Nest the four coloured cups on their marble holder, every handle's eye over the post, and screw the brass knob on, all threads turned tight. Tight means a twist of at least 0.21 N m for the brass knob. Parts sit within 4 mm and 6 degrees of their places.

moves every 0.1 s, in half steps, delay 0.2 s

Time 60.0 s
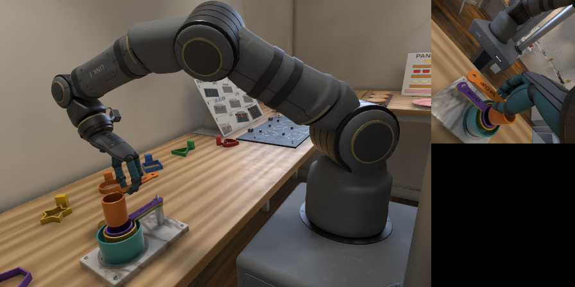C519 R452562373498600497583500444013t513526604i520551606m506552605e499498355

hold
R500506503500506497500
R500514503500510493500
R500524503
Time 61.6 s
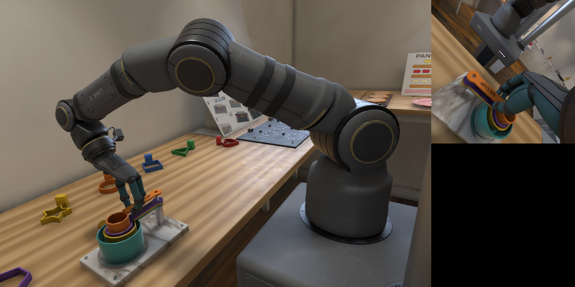C519 R452573373502600497581497442013t513526604i520551606m506552605e495504355

R500500503
R500504503500502500500
R502508501
R502512501
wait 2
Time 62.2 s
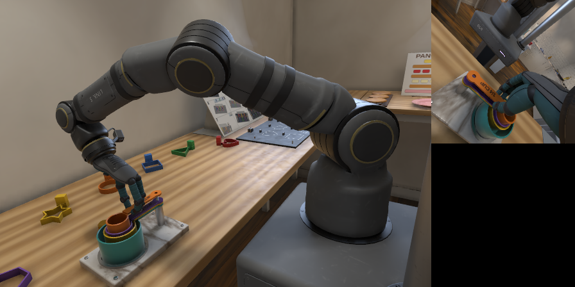C519 R452574373502600497581497441013t513526604i520551606m506552605e495504356

hold
hold
R502508501
R502514501499500502500
R502514501
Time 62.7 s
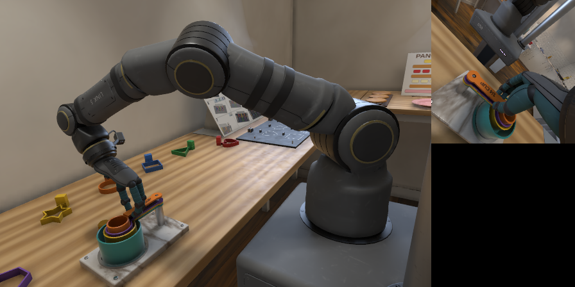C519 R452575373502600497581497441013t513526604i520551606m506552605e495504355

hold
hold
hold
R500502503t501507498i500496499m499496499
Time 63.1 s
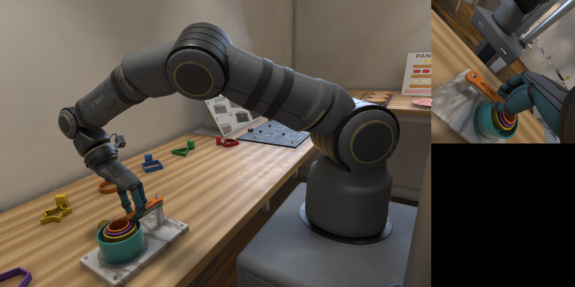C519 R452577373501600497581497441013t513526604i520551606m506552605e495505356

Rt500501500i500500501m500499500
Rt500499500i500501500m500501500
R500496503t500499500i499501500m500502500
R502478501t500498500i500502499m500502500
R500456503498502499500t500497500i500503500m500503500
R495442506492516501500t500493500i500509499m500507500
R486442512485532503500t500494500
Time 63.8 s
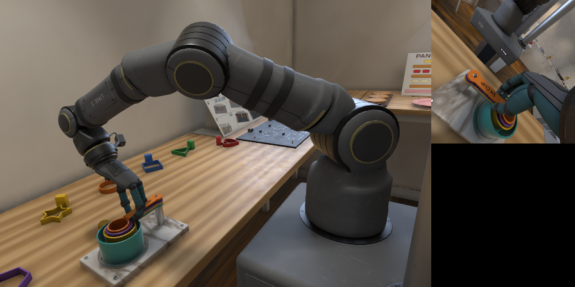C519 R452576373501600497581497441018t512523605i520554606m505554605e495505356

R477456517475550506500i500505500
R473472522471562508500t500499500i500501500
R472484524468568513500
R472488524467572517500
